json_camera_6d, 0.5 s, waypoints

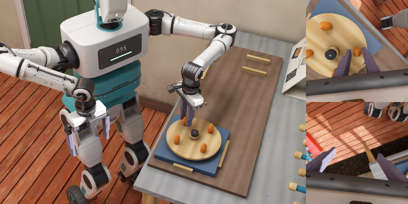R -229 150 1485, -4 73 68, 79 -40 47, 128. L 137 75 1708, -4 73 68, -48 -61 63, 36. Base. Camera 1312, 4 -73 -68
{"right": {"position": [-0.229, 0.150, 1.485], "rotation": [-0.613, -0.557, 0.561, 0.790, -0.398, 0.467], "gripper": 0.128}, "left": {"position": [0.137, 0.075, 1.708], "rotation": [-0.876, 0.301, -0.377, -0.480, -0.614, 0.627], "gripper": 0.036}, "base": [0.000, 0.000, 0.000]}

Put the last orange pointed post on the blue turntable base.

{"right": {"position": [-0.228, 0.150, 1.485], "rotation": [-0.613, -0.557, 0.561, 0.790, -0.398, 0.467], "gripper": 0.128}, "left": {"position": [0.149, 0.024, 1.675], "rotation": [-0.872, 0.304, -0.384, -0.487, -0.614, 0.621], "gripper": 0.042}, "base": [0.000, 0.000, 0.000]}
